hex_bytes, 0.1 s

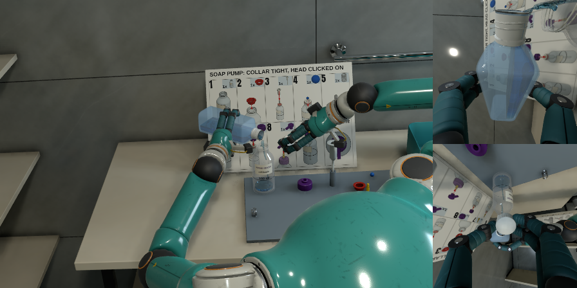R 125 794 1452, -72 61 32, -40 1 -91, 22, tips 0 -20 145, 12 21 146, -12 18 146. L -14 791 1547, 28 0 96, -2 100 1, 55, tips 0 38 145, 12 -35 146, -12 -35 146. Base. Camera 1768, -4 48 88, 100 7 0

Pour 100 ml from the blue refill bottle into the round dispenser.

800800800800800800F118008008008008008008008008008047FC7FC80380081AADC800800800800800800800800800800800800
